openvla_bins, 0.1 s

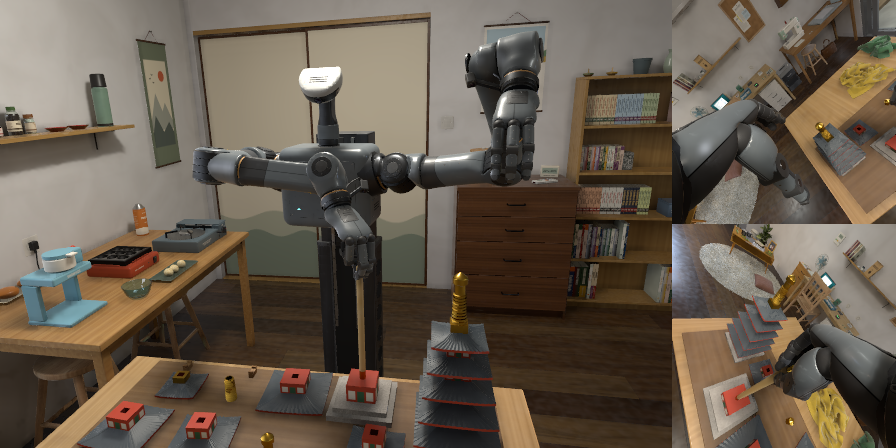R 49 96 932, 5 96 27, 43 23 -87, 3, tips 17 37 122, 24 56 124, 6 56 124, -14 43 56. L 297 -100 799, 4 96 28, 34 -27 90, 96, tips 17 13 122, 29 -106 123, 6 -107 125, -18 -107 121. Base. Camera 681, -4 -96 -28

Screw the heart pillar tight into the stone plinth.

128 128 128 129 138 131 0 128 128 128 128 128 128 128 128 128 128 128 128 128 128 128 128 128 128 255 128 128 128 128 128 128 128 128 128 128 128 128 128 128 128
